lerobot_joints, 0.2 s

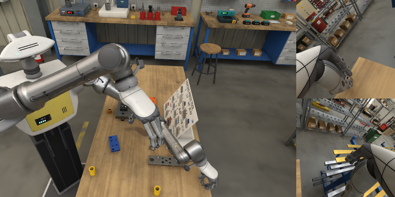R joints 121 23 -68 51 -100 92 -126, 659 130 573, 0 0 -100, 100 0 0, 104, tips 9 -10 133, 25 112 135, 7 113 135, -11 113 131. L joints 44 40 -35 63 33 -58 39, 808 437 46, 0 0 -100, -97 -26 0, 5, tips 17 -38 134, 26 -60 135, 6 -59 135, -11 -44 66. Torso joints 834. Base. Camera 954 -158 1031, -55 55 -63, 69 73 3
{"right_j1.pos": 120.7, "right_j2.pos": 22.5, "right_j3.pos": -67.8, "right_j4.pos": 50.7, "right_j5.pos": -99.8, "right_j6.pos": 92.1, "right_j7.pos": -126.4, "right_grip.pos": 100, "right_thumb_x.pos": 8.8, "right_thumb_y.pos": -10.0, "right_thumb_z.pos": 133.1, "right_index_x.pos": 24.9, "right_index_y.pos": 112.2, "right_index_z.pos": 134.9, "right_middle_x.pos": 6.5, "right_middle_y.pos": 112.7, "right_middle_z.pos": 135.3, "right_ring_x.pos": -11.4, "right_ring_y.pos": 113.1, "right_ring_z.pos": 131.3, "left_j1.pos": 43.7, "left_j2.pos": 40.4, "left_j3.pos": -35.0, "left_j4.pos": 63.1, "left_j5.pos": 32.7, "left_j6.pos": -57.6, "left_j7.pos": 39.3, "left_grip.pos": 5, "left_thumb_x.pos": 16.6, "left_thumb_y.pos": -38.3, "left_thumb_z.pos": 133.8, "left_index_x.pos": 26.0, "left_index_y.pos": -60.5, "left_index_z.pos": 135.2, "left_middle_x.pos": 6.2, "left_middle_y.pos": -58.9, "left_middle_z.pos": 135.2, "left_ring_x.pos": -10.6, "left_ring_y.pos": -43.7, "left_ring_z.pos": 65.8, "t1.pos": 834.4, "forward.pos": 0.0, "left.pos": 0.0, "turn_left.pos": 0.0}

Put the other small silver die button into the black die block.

{"right_j1.pos": 120.7, "right_j2.pos": 22.6, "right_j3.pos": -67.8, "right_j4.pos": 50.8, "right_j5.pos": -99.8, "right_j6.pos": 92.1, "right_j7.pos": -126.3, "right_grip.pos": 100, "right_thumb_x.pos": 8.8, "right_thumb_y.pos": -9.9, "right_thumb_z.pos": 133.1, "right_index_x.pos": 24.9, "right_index_y.pos": 112.2, "right_index_z.pos": 134.9, "right_middle_x.pos": 6.5, "right_middle_y.pos": 112.7, "right_middle_z.pos": 135.4, "right_ring_x.pos": -11.4, "right_ring_y.pos": 113.1, "right_ring_z.pos": 131.4, "left_j1.pos": 45.3, "left_j2.pos": 43.3, "left_j3.pos": -33.8, "left_j4.pos": 68.4, "left_j5.pos": 34.9, "left_j6.pos": -63.4, "left_j7.pos": 39.5, "left_grip.pos": 0, "left_thumb_x.pos": 16.6, "left_thumb_y.pos": -46.3, "left_thumb_z.pos": 131.8, "left_index_x.pos": 25.1, "left_index_y.pos": -56.8, "left_index_z.pos": 133.9, "left_middle_x.pos": 6.1, "left_middle_y.pos": -55.1, "left_middle_z.pos": 133.5, "left_ring_x.pos": -10.6, "left_ring_y.pos": -44.7, "left_ring_z.pos": 62.8, "t1.pos": 834.8, "forward.pos": 0.1, "left.pos": 0.0, "turn_left.pos": 0.0}
